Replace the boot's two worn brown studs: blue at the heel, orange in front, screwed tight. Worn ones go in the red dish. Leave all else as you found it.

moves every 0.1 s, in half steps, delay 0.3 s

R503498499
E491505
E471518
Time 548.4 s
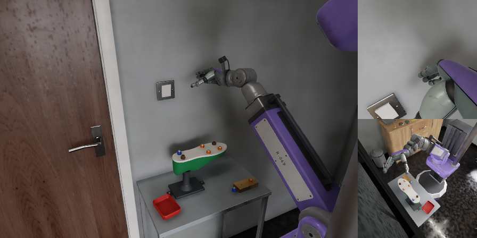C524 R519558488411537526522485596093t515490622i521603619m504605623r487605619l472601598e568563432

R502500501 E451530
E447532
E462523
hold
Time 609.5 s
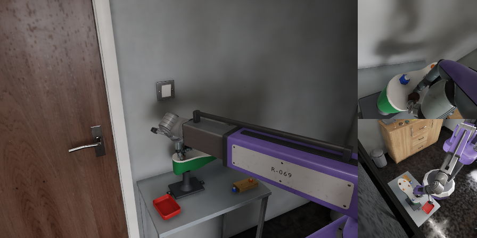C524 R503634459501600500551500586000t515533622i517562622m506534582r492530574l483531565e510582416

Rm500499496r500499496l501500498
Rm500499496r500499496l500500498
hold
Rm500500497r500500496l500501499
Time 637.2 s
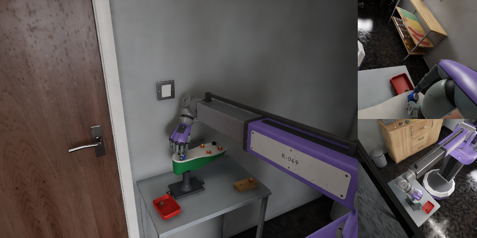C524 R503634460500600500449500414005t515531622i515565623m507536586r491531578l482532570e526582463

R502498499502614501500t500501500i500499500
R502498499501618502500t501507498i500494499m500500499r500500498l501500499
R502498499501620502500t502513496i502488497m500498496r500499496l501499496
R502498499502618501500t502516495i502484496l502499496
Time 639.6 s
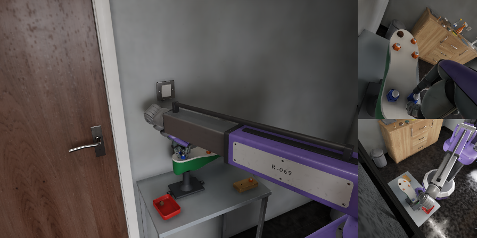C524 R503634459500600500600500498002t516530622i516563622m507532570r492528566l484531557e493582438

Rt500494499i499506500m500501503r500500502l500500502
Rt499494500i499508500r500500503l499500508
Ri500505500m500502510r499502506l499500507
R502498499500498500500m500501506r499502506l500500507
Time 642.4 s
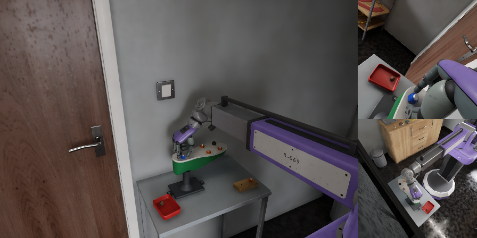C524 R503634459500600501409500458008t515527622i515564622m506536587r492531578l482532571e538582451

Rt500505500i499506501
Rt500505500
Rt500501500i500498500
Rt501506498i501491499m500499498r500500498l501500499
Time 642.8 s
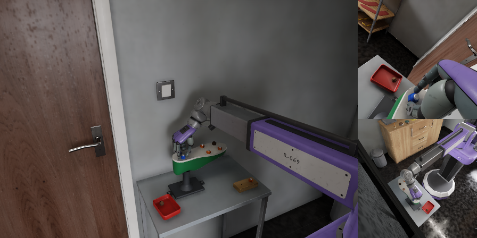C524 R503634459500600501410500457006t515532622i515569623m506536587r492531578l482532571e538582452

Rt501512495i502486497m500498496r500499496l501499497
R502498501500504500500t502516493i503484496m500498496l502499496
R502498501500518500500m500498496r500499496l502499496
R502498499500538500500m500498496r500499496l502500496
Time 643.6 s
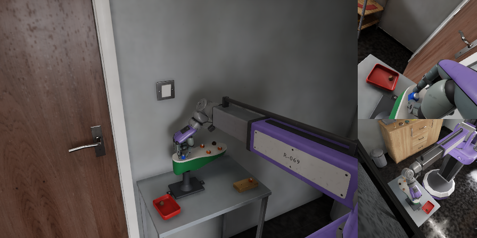C524 R503634460501600500402501482000t515534621i517562622m506533580r492530573l484531564e541582446

R502498499502612501500m500499496r500499496
R501496498502612501500m500499496r500499496l500501499
R501496498502610499500
R500498500502610499500m500500497r500500497l500501499
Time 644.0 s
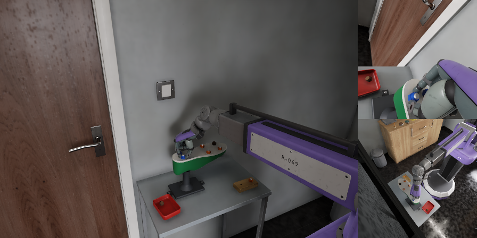C524 R503634459501600499416501554000t515535621i517563622m507532575r492528569l484530559e541582426

R500498500504610499500
R500496500502610499500
R502496501503610497500t504514495m500501498r500500497l500500499
R501498502501612496500
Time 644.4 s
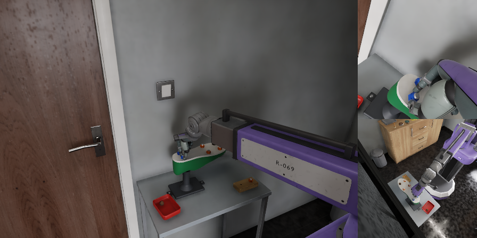C524 R503634459500600498477501597000t515535621i517563622m507532571r492528566l483531557e529582414

R501496502501612498500
R502496501501610498500
R502498501501612498500
R502498501499610498500
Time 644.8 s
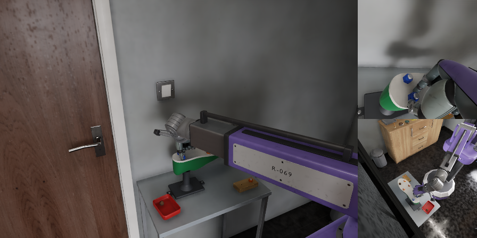C524 R503634459499600499551501586000t515535622i517563622m507533570r492528564l483531556e510582416

R502496501499612498500
R504496501497602497500t502510496i500491498
R504494501497568497500t501503499i500497500r500500499
Rt500499500i500501500r500500501
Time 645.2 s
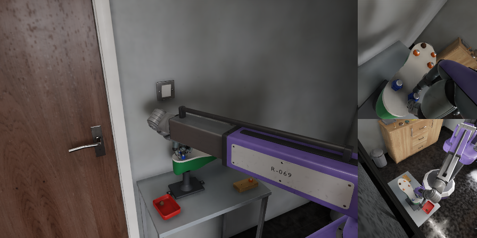C524 R503634459499600500596501527000t516535622i517563622m507533570r492528564l483531556e496582430

R504494499498506499500r499500500
Rt501500500i501501500r500500499
Ri500501500r500500499
R502498499500500500500t500498499i500504500
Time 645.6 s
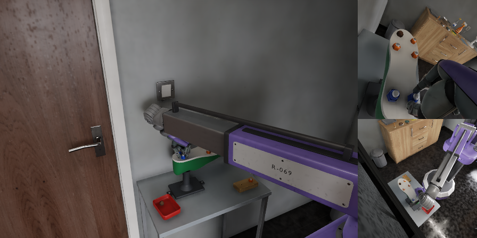C524 R503634459500600500600500498001t515532622i517564623m507533570r492528565l483531556e493582438

Rt501497499i500503500
Ri500501499
Rt500497500i499501500m500500504r500500503l500500503
R502496501500476500500t500495500i499503500m500501511r499501506l500500508
R502496501500432500500t499496501i499503501m499502511l500500507
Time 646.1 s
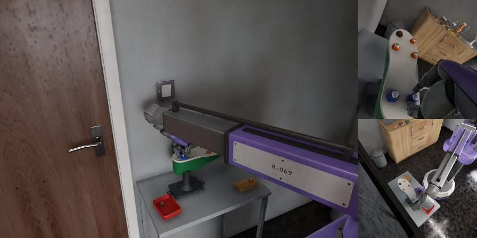C524 R503634459500600499600500497005t516530621i517567623m507533570r492528564l483531556e493582438

R502494499500396500500i499503500m500501505r499503507l500501509
R503492497502384501500m500501503r500502506
R505492497502380501500i499501500m500501503r500502504l500501505
R503494497502382501500m499502504r500501503l500502504
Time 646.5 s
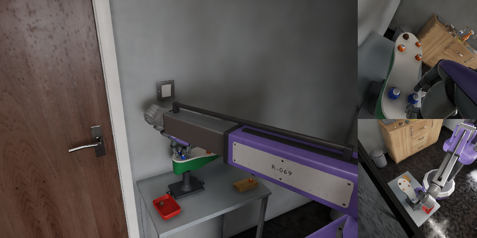C524 R503634460500600499597500526012t515525622i516569623m507534580r492529571l483530563e496582429

R502496499501380502500l500501502
R502496499501380502500m500501503l500501502
R506496500501382502500
R504496499501382502500m500501502
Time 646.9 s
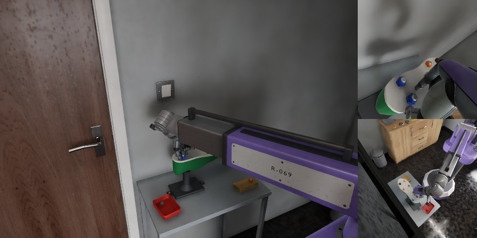C524 R503633459501600499547501588014t515524622i515571623m506535583r492531578l482532569e513581415

R504496499501382502500l500500501
R504496501501382504500m500500501
R506498502501382504500
R503496503499382504500
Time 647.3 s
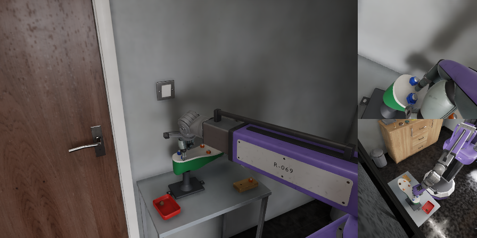C524 R503633459502600499467502595014t515524622i515571623m506536586r491532578l482532570e532580416

R502498501499382504500
R501498502499380504500
R502500501497382503500
R502500501498382501500
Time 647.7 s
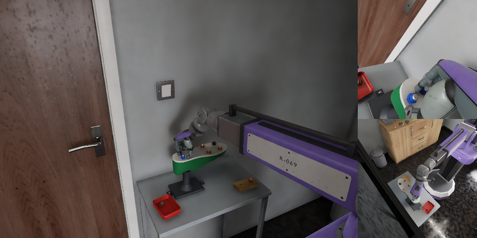C524 R503633459502600501409502541014t515524622i515571623m506536587r491532578l482532570e542581432

R502502501498380501500
R504502501498380499500
R504502501496396499500t500504500i500496500
R502500501496426499500t500506500i501494500
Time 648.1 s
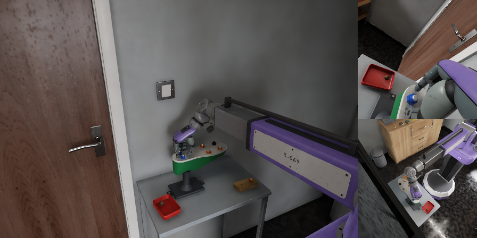C524 R503633459500600502408501461014t515524622i515571623m506536587r491532578l482532570e537581452

R500500500498456499500i501494500
Rt500505500i501495500
R502498499t500505499i500495499
Rt500505500i500495499
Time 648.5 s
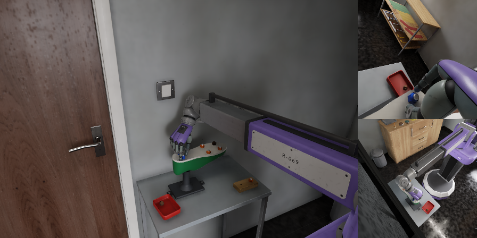C524 R503634459499600501448500414008t515529622i515566623m506536587r491532578l482532570e526582463

Rt500500499i499500500
Rt501506498i501495499m500500499r500499498
Rt501512495i502488497m500498496r500499496l501499497
R502498499500504500500t502516494i503483496l502499496
R504498499500518500500m500498496r500499496
R504498499500536500500m500498496r500499496l502500496
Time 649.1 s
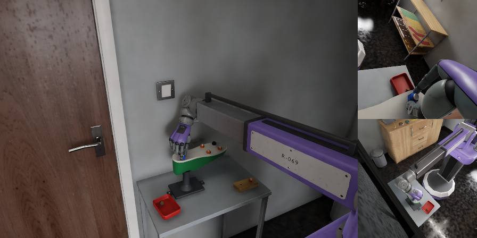C524 R503634459500600501452500412001t515533622i516562622m506536585r492531577l482532569e525582463

R504498499500568500500t502516495m500498496r500499496l501499496
R504498499500598500500t503516494m500499496r500499496l501499496
R504498499501614502500m500499496r500499496l501499496
R504498499501618502500t504516494m500499496r500499496
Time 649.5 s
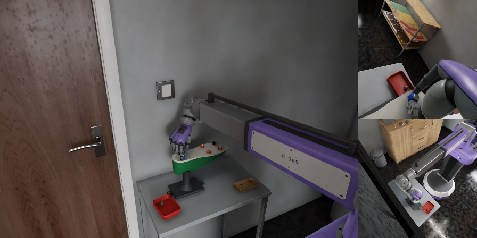C524 R503634459501600500432501427000t514533621i517561622m506533580r492530573l484531564e531582460

R504498499502618501500t505516494m500499496r500499496l500500498
R504498499502620501500m500499496r500499496l500501498
R504498499502620501500
R503498497504618501500m500500497r500500496l500501499
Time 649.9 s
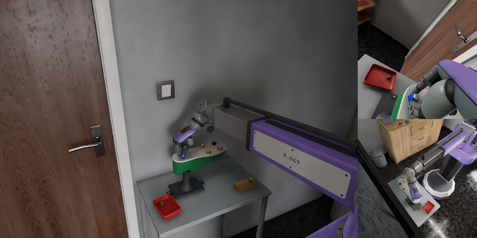C524 R503635459501600500400501497000t513534621i517561622m506532575r492529569l484530559e542582442

R503498497504614501500
R503498497504614501500
R502498499502614501500m500501498r500501498l501500500
R502498499502616499500
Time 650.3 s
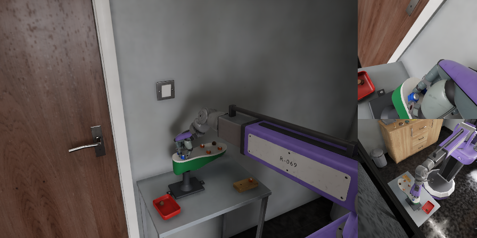C524 R503635459501600499430501571000t514534621i517561622m507531571r492528565l483531557e539582422

R501498498502618499500
R501498498502618499500
R501498498501620498500
R502498499501620498500
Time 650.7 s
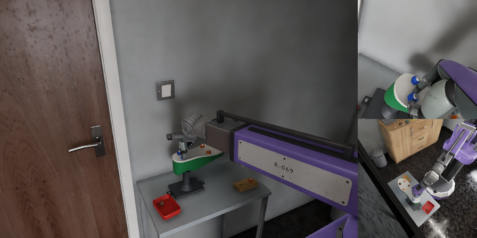C524 R503635459500600499501501600000t515534621i517561622m507532569r492529565l483531557e523582413

R500498500501618496500
R500498500499618498500
R500498500499620498500t505516494i501486496r499500498
R502496501499614498500t504513496i501489497
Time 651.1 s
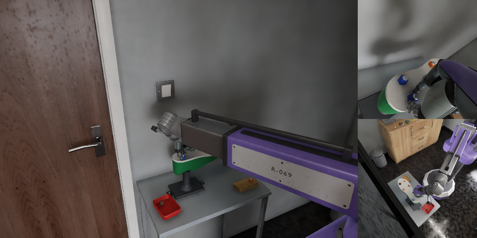C524 R503635459499600500574501567000t515533622i517561622m507532569r492529565l483531556e504582420

R502494501499576498500t501505499i500496499r500500499
R502494501498536499500t499500500i501500500r501500500
Ri500501500
Rt500500499
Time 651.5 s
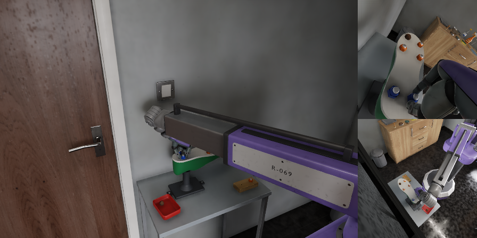C524 R503634459500600500600500502000t515532622i517561622m507532569r492529564l483531556e493582437

Rt501499499i500501500r499500500
Rt501498499i500502500
Rt501494500i500507501m500500503r499500503l500500502
Rt500493501i499508501m500499507r499501506l499500505
Rm500502508l499501510
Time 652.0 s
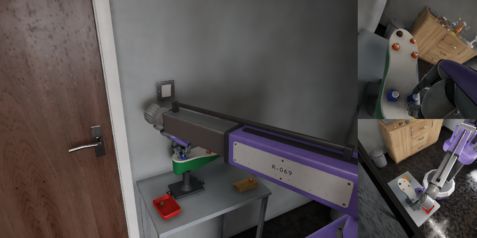C524 R503634459500600500600500497002t514531621i517563622m507532569r493529565l484531557e493582438

Rt500498500i499503500m500501506l499500506
R502496499500486500500m500504510r500501503
R502496499500446500500i499500500r500501503l500501502
R502494499500406500500m500503507r500501503l500501502
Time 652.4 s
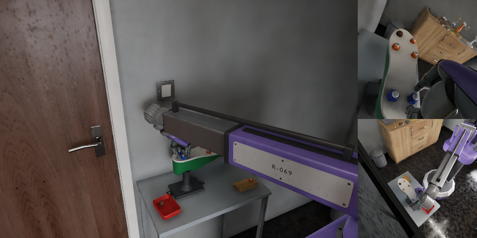C524 R503634459500600499600500497013t515524622i516571623m507533577r492530571l482531563e493582438

R503494497500386500500r500501503l500501502
R504492499502382501500r500501504l500501505
R504492499502382501500
R502494499501382502500
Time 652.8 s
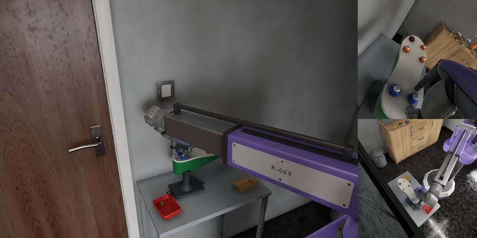C524 R503634459500600499592500540014t515525622i515571623m507536586r492531575l482532566e498581426

R503496497501380502500
R505498497501382502500
R504496499501382502500
R504496501501382504500
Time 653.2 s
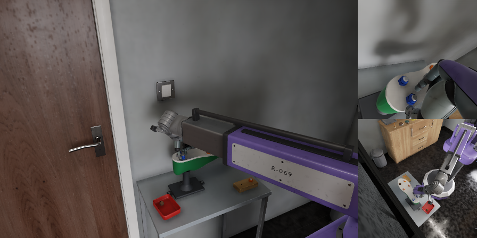C524 R503633459501600498534501594014t515525622i515571623m507537587r492532578l482532570e517581414

R504496501501382504500
R504496501501382504500
R504496501501382504500
R503496503499382504500
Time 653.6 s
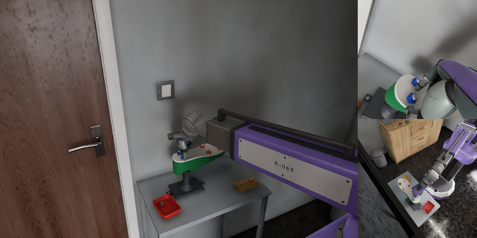C524 R503633459502600499454502589014t515525622i515571623m507537587r492532578l482532570e535580418

R503498503499382504500
R501500502497380503500
R502502501498380501500
R502502501498382501500
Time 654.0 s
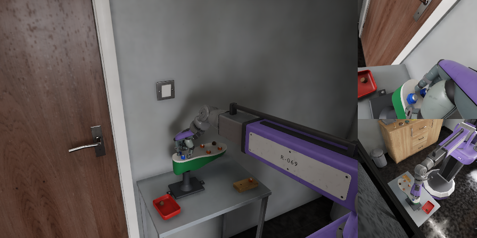C524 R503633459502600501404501528014t515525622i515571623m507537587r492532578l482532570e542581435

R504502501498380501500
R502502501498390499500t500501500i500494499
R502500501496418499500t500504500i501491499
R502500499496446499500i500494499
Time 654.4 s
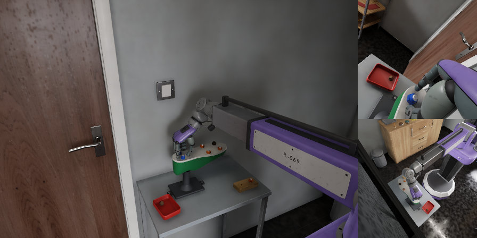C524 R503634459500600502414501448014t515525622i515571623m507537587r492532578l482532570e535582456

R502500499498476499500t500504500i500499500
Rt500503500
Rt500503500
Rt500504500i500499500
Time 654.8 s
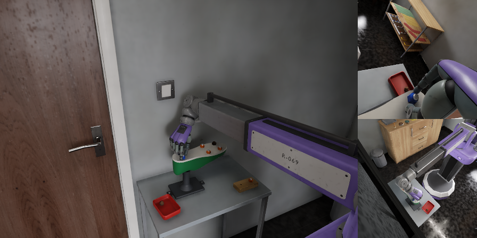C524 R503634459499600501451500413007t515528622i516564622m507537587r492532578l482532570e526582463

Ri500498500
Rt500504501i500498500
Rt500499500i501496499
Ri501495499
R502498499500512500500t500504499i500498500r500500499
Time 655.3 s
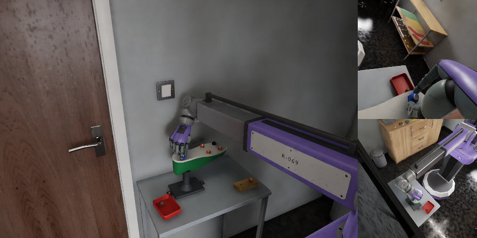C524 R503634459499600500452500413003t515532622i516564622m507537587r492532578l482532570e526582463

R504498501500528500500t501511497i501492498m500499498r500499497l501500499
R504498501500560500500t502516495i502486497m500498496r500499496l501499496
R502498499500590500500t503517494i503483495m500498496r500499496l502499496
R503496497500610500500t502515494i503482495m500498496r500499496l502499496
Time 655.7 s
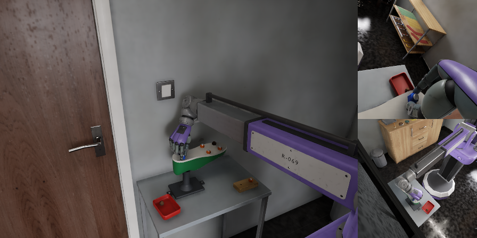C524 R503634459500600500444500417002t514533622i516562622m507536586r492532578l482532570e528582462

R502496499502616501500m500498496r500499496l502500496
R502498499502620501500i502484495m500498496r500499496l501499496
R502498499501620502500t503515494m500499496r500499496l501499496
R502496499504616501500m500499496r500499496l500499496
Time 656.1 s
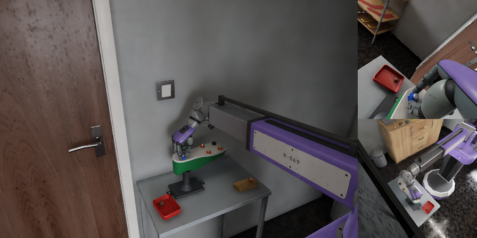C524 R503635460501600500404501471000t514534622i517562622m507534581r492530573l483531564e539582449

R502496499504616501500m500499496r500499496
R502496499504618501500m500499496r500499496l500500498
R502496499502616501500m500499496r500499496l500501498
R501496498502612499500
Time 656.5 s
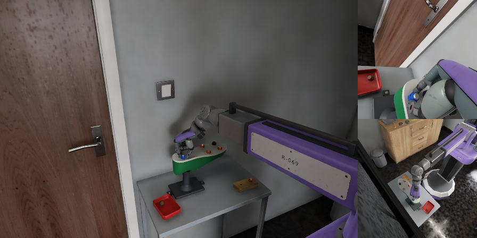C524 R503635459501600499413502550000t515534621i516562622m507532576r492529569l483530559e541582428

R501496498502614499500m500500497r500500497
R502496499502616499500
R502496501503618497500
R502496501503620497500
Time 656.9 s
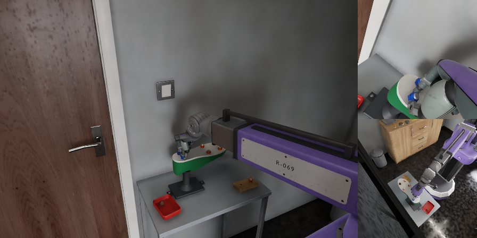C524 R503635459500600498476502597000t515534621i516562622m507531572r492528565l483531557e529582414

R502496501501620496500m500501499r499501498
R502496501501618498500
R502496501499618498500
R502496501499618498500
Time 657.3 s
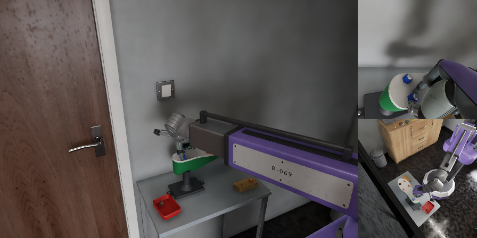C524 R503635459499600499554501584000t515534621i516561622m507532571r492528565l483531557e510582416

R502496501499618498500t503515495i502485496
R502494501499590498500t502507498i501493498r500500499
R502492501499546498500t501500500i500500499r501500500l501500500
R502492499498514499500t501500500i500501500r499500500l501500500
